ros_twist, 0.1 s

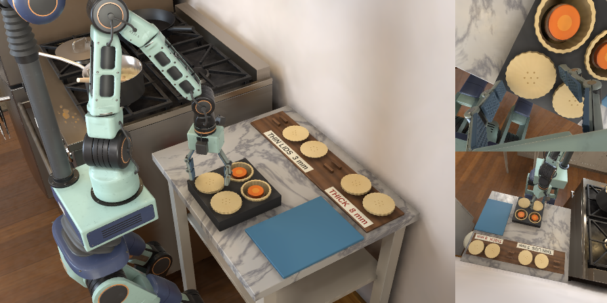R 308 -47 870, 0 -1 -100, 65 -76 0, 102. Base. Camera -293 -1140 1941, 41 67 -62, 83 -55 -4

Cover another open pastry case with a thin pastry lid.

twist: {linear: {x: 0.029, y: -0.002, z: 0.012}, angular: {x: 0.00, y: 0.00, z: 0.00}}
gripper: {position: 0.101}
cmd_vel: {linear: {x: 0.000, y: 0.000}, angular: {z: 0.00}}
